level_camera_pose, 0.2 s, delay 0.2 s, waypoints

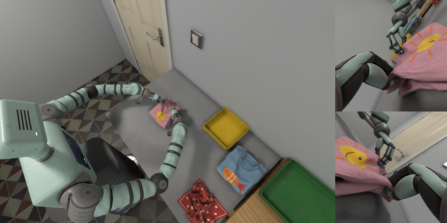R -56 929 488, 0 83 56, -28 -53 80, 2, tips 14 33 104, 19 47 105, 4 48 105. L -135 930 574, 56 83 -6, -77 54 35, 0, tips 12 -34 102, 16 -46 105, 4 -46 104. Base. Camera 983, -10 88 47, 99 11 0
R486732372500583556472447580002t500500500i500500500m500500500 L466733393556583494423554535000t500500500i500500500m500500500 B500500500

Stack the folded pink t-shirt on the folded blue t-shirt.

R486736372494586550476450583000t502524487i496481491m500491496 L465738394550586489420550532000t504478489i501516492m500507497
